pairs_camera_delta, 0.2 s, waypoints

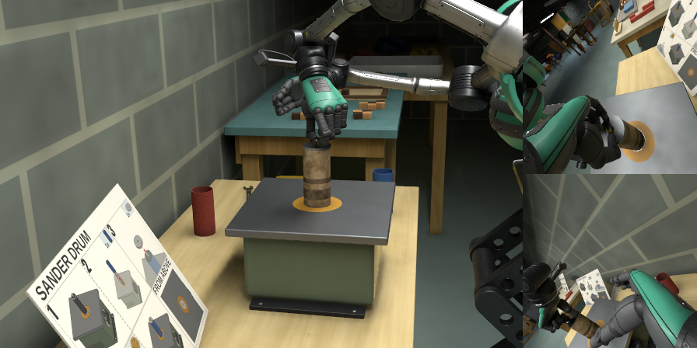R 99 -175 1542, 3 47 -88, -100 5 -1, 96, tips 15 -12 123, 21 106 124, 4 106 125, -13 107 122, -28 104 102. L 112 -54 1323, 4 96 29, -28 -27 92, 12, tips 17 -28 106, 17 -66 107, 7 -43 72, -10 -40 62, -22 -39 57. Base. Camera 633, -4 -95 -30

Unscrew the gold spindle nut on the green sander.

R: position x=+0 y=+0 z=+0 thumb thumb_x=+0 thumb_y=+0 thumb_z=+0 index index_x=+0 index_y=+0 index_z=+0 middle middle_x=+0 middle_y=+0 middle_z=+0 ring ring_x=+0 ring_y=+0 ring_z=+0 little little_x=+0 little_y=+0 little_z=+0 | L: position x=+0 y=+1 z=-2 rotation rx=+0.8 ry=+23.4 rz=+7.3 grip=-1 thumb thumb_x=+0 thumb_y=+0 thumb_z=+0 index index_x=+0 index_y=+0 index_z=+1 middle middle_x=-1 middle_y=-1 middle_z=+1 ring ring_x=+0 ring_y=+0 ring_z=+2 little little_x=+1 little_y=+0 little_z=+2 | base forward=+0 left=+0 turn_left=+0.0
